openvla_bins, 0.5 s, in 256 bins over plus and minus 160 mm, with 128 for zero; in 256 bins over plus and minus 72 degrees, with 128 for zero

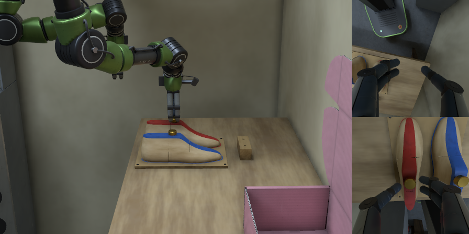R -7 -8 1653, 3 95 32, 2 32 -95, 37, tips 0 -27 145, 12 27 147, -12 27 146. L -208 -159 1767, 1 94 33, -11 -33 94, 44, tips 0 31 146, 12 -30 146, -12 -30 147. Base. Camera 669, -2 -94 -34

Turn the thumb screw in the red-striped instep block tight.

128 128 129 126 32 93 76 128 128 128 128 128 128 128 128 128 128 128 128 128 128 128 90 128 128 128 128 128 128 128 128 128 128 128 128
